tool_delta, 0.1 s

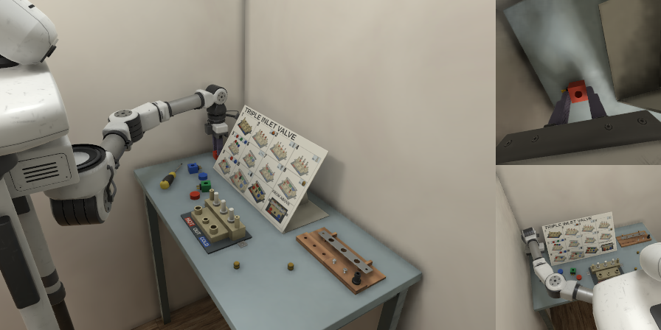R -111 612 1275, 0 100 -1, 43 -1 -90, 31. Base. Camera 646, 1 47 88, 100 -1 0

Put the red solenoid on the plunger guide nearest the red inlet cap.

R501500489500500500493 B500500500
